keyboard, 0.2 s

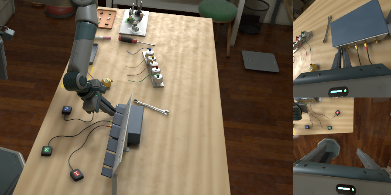R -402 747 927, 0 100 0, -27 0 -96, 128. L -60 1102 1264, 52 80 30, -8 40 -91, 7. Camera 1136, 5 63 78, 100 -8 0

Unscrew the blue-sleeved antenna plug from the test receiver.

R> a1 L> k16 j1 x7
